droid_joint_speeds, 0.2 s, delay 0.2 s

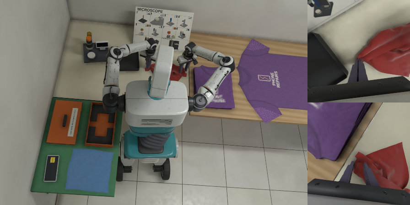R joints 103 43 -123 90 -80 66 23, 500 -267 27, -1 0 -100, -33 94 0, 36. L joints 93 1 -111 62 -77 73 -146, 525 -9 26, 0 0 -100, -41 -91 0, 2. Torso joints 338. Base. Camera -706 199 1789, 47 -12 -88, -5 -99 10

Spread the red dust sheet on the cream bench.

[0.18, 0.06, 0.08, 0.06, 0.09, 0.21, -0.02, 0.72, 0.00, 0.00, 0.00, 0.00, 0.00, 0.00, 0.00, 0.98, 0.000, 0.000, 0.000, 0.00]
